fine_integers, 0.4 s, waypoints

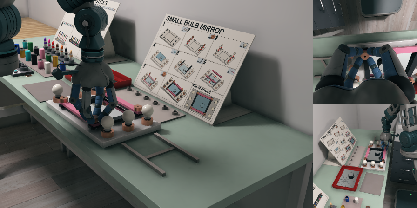R 405 -192 61, 0 0 -100, 76 65 0, 23, tips 0 -20 157, 21 0 157, 0 21 157, -21 0 157. Camera -69 -1047 501, 58 72 -38, 79 -62 4
40521,-19233,6053,-13147,-28501,61,2272,0,-2047,15668,2057,0,15687,0,2126,15717,-2121,0,15694

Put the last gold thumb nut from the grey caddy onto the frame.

40530,-19232,7533,-13148,-28491,63,3184,0,-2464,15662,2565,0,15677,0,2530,15706,-2529,0,15685
